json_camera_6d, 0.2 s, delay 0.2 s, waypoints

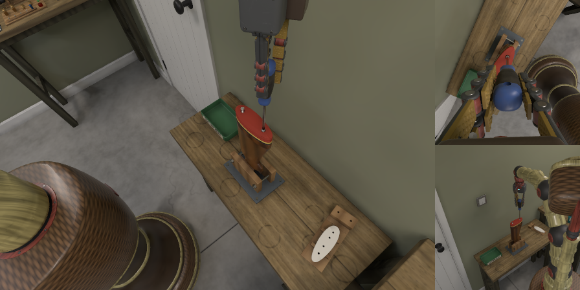R 87 -116 426, 14 50 86, -39 82 -41, 30. Base. Camera 813, -13 -50 -86
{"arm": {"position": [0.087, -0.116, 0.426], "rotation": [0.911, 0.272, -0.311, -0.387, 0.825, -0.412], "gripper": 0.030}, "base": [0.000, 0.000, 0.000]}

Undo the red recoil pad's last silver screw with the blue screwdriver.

{"arm": {"position": [0.088, -0.115, 0.432], "rotation": [0.847, -0.507, 0.157, 0.512, 0.700, -0.498], "gripper": 0.000}, "base": [0.000, 0.000, 0.000]}
